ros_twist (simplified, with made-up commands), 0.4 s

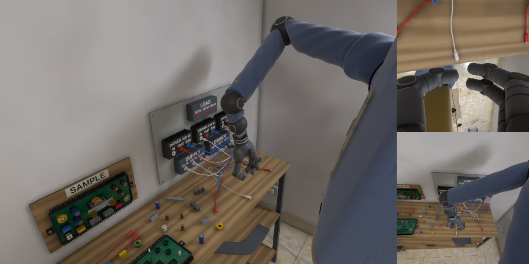R 531 -274 134, -10 -19 -98, -17 -96 20, 13, tips 0 -19 158, 15 17 160, -15 17 160. Base. Camera 113 538 750, 60 -70 -40, -77 -63 -6

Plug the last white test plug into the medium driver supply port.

twist: {linear: {x: -0.026, y: -0.002, z: -0.058}, angular: {x: -0.03, y: 0.01, z: 0.35}}
gripper: {position: 0.013}
thumb: {thumb_x: 0.000, thumb_y: 0.000, thumb_z: 0.000}
index: {index_x: 0.000, index_y: 0.000, index_z: 0.000}
middle: {middle_x: 0.000, middle_y: 0.000, middle_z: 0.000}
cmd_vel: {linear: {x: 0.000, y: 0.000}, angular: {z: 0.000}}
